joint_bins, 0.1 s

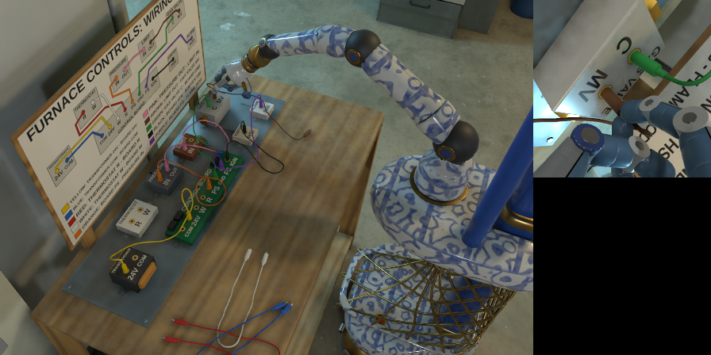R joints 14 58 1 62 48 30 -66, 808 -86 933, 65 23 -72, 70 18 69, 14, tips 0 29 102, 8 3 142, -6 4 141. Torso joints 537. Base. Camera 132 1041 2071, 25 -58 -77, -91 -41 1

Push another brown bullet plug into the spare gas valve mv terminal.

127 127 127 128 127 129 130 24 128 128 128 128 128 128 128 128 128 128 128 128 128
